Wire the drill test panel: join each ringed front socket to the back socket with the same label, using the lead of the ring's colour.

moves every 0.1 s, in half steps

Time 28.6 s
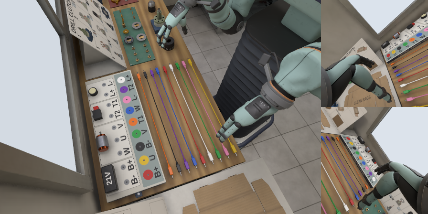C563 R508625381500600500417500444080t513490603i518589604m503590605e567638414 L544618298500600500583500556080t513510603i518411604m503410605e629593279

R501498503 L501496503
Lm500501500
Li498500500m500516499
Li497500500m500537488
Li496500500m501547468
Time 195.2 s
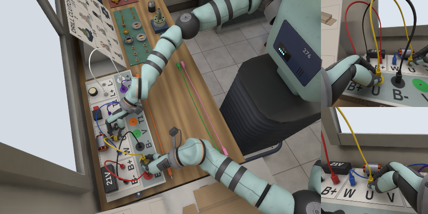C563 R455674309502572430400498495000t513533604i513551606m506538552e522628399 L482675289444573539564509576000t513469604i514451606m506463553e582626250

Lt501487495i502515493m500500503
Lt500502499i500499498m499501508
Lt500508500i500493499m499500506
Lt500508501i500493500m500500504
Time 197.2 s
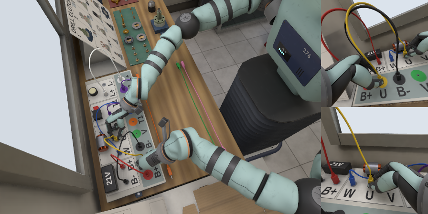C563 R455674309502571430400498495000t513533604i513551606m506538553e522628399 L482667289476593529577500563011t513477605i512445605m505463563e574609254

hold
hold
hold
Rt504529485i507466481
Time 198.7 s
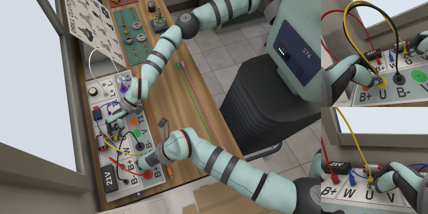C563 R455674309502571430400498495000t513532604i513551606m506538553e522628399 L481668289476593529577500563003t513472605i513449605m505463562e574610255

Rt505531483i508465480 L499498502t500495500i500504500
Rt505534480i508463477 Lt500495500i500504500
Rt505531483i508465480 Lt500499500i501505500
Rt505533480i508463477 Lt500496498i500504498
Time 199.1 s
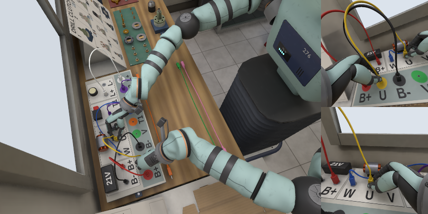C563 R455674309502571430400498495000t513533604i513551606m506538553e522628399 L481668289476593529577500563000t513469605i513452606m505463562e573610255

Rt506535479i509461475 Lt501490496i502509496m500500498
Lt502483493i503514493m500500497
Li503515494
Lm500500497
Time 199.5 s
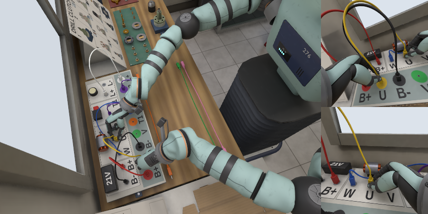C563 R455674309502571430400498495000t513533604i513551606m506538553e522628399 L481668289476593529577500563000t513467604i516453605m505463560e573610255

Lt500489496i499510496
Lt500494498i498506498m500500497
Rt505532481i508464478
Rt504525487i506470484m500500499 Lm500500497
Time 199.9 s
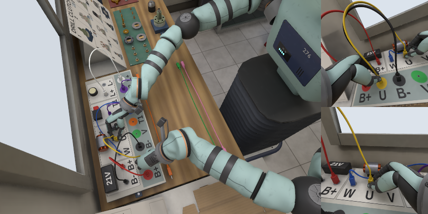C563 R455674309502571430400498495000t513533604i513551606m506538552e522628399 L481668289476593529577500563000t512467604i514452605m505463556e573610255

Rt502518492i504477490
Rt502517493i504478491 Lt502491497i501508497m500500498
Rt503521491i504474489 L502500501i501509497m500500498
Rt503525488i505471485m499500501 L502506501
Rt504528486i506468483 L501516503t502489496i502510496
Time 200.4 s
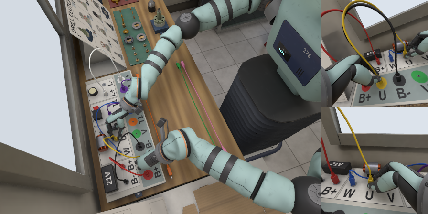C563 R455674309502571430400498495000t513533604i513551607m505538552e522628399 L480668289476593529577501563000t513467604i514453605m506463553e573610255

Rt505531483i507465480 L501526503t502487495i502512495e491514510
Rt505534480i508462476 L501536503t501485494i502514494m500499499e490518512
Rt506535479i509461475 L501536503t501484494i502515494
L504522501t501481492i502515493
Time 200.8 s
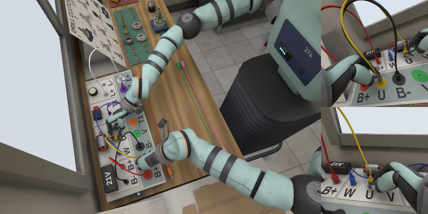C563 R456674309502572430400497495000t513534604i513551607m505538553e523628398 L481670289475592529577501563000t515467604i519456604m506462553e573611256

Rt506534479 L501514503t501479491i501517492
L499504497i498513493
L502502494t502484493
hold
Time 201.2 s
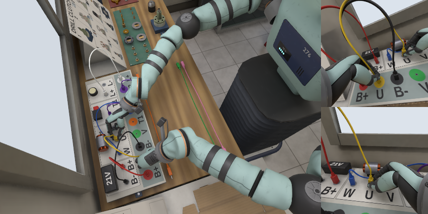C563 R455674309502571430400498495000t513534604i513551607m505538553e522628398 L480670290476593529578500563000t512463603i516458603m506462552e573611256

Rt505532481i508463477
Rt504525487i507469484m500500499
Rt503518492i505476489 L502504494t501505502i498499502m500502510
Rt502516493i504477490
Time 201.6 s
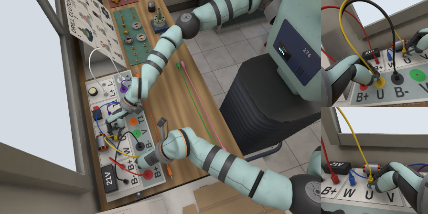C563 R455674309502571430400498495000t513533604i513551606m505538552e522628399 L480670290476593529577500563000t512465603i515458605m506464557e573611256

Rt503521491i505474488 Li499501500
Rt504526487i506469485m500500501 Lt501509501i498490500
Rt503520491i504476489 Lt502515501i497483499
Rt503518493i504478491 Lt502516501i497481499
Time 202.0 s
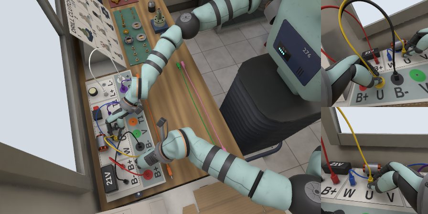C563 R455674309502571430400498495000t513532604i513551606m505538553e522628399 L480670290476593529578500563004t513475605i514453603m506464562e573611256

Ri504478491 Li496481500
Rt503520492i505476490 Lt499501500
Lt499497500i500501501
Rt503524489i505473488 Li501506502
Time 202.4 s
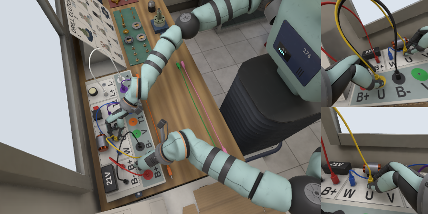C563 R455674309502571430400498495000t513532605i513550606m505538553e522628399 L481671289476593529577500563015t513479605i512438605m506464562e573611256

Rt504527486i506470484 Li501507501
Rt505530484i507467482
Rt505533481i508464478
Rt506536478i509462475
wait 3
L502496501
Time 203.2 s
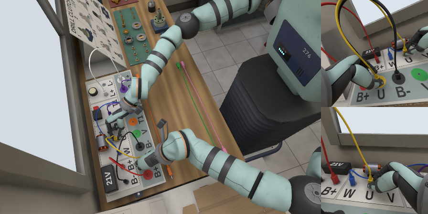C563 R455674309502571430400498495000t513533604i513550606m505538553e522628399 L480671289476593529577500563011t513478605i513444605m506464562e573611256

L502494501
hold
L504494501
L505494497507502504500
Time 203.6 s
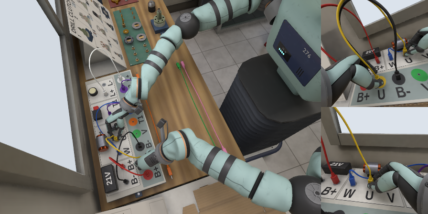C563 R455674309502571430400498495000t513533604i513550606m505538553e522628399 L480670289476592529577500563011t513478605i513444605m506464562e573611256

L508494494517506512500
Rt505533480i508464478 L511496491524508518500
Rt504527486i506470484m500500499 L511498491527510521500
Rt503520492i504477490 L508502494527510519500
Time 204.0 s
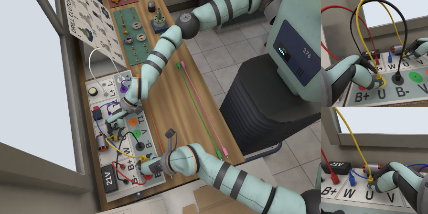C563 R455674309502571430400498495000t513533604i513550606m505538552e522628399 L482670288467582547581500558011t513478605i513444605m506464562e580615249

Rt504523489i505473487 L505508497524510518500
Rt505526487i506470485 L504508501520508515500
Rt505530484i506467482 L504506501513504511500
Rt505533481i508464478m500500501 L504502501508502507500
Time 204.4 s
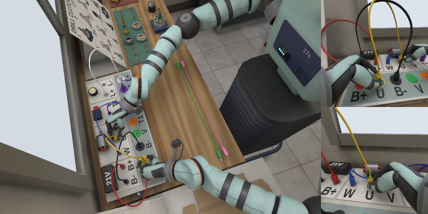C563 R455674309502572430400498495000t513533604i513550606m505538552e522628399 L482671288462571559584500554011t513478605i513444605m506464562e584621246

Rt506535478i509462475 L503500503
hold
hold
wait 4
L501496504
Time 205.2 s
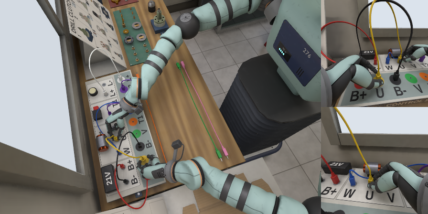C563 R455674309502571430400498495000t513533604i513550606m505538553e522628399 L482671288462571560584500554011t513478605i513444605m506464562e585622246

hold
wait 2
Rt503519492i504478491
Rt500499500i500499500
Ri500501500
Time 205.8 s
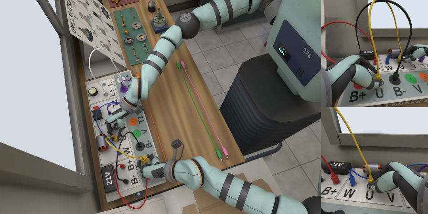C563 R455674309502571430400498495001t513531604i513552607m505538553e522628399 L482671288462571560584500554011t513478605i513444605m506464562e585622246

Rt500499500i500501500
Rt500499499i500501499
Rt501498499i500501499
Rt500491500i499506499m500498503
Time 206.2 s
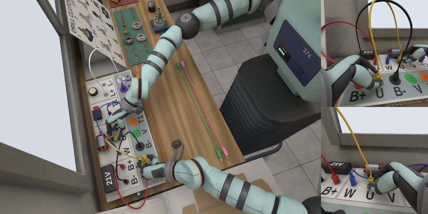C563 R455674308502571430400498495004t513530604i513554606m505538553e522628399 L482671288462571560584500554011t513478605i513444605m506464562e585622246

Rt500492501i500505499m500500504
Ri500502499m500500504
Rt499498500m500500502
Ri500498500m500498504
Rm500498504
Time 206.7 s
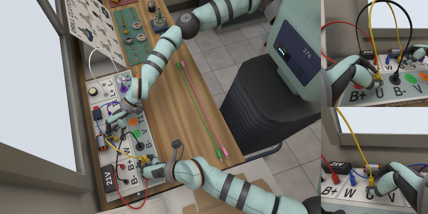C563 R455674308502571430400498495012t513523604i513557605m505537558e522628399 L482671288462571560584500554011t513478605i513444605m506464562e585622246

R505492506 L504494499
R505486510m500500502 L508488496
R505474518e492482518 L511476491498500499500e502474494
R506460527504500501500m500501501 L517460485496500499500
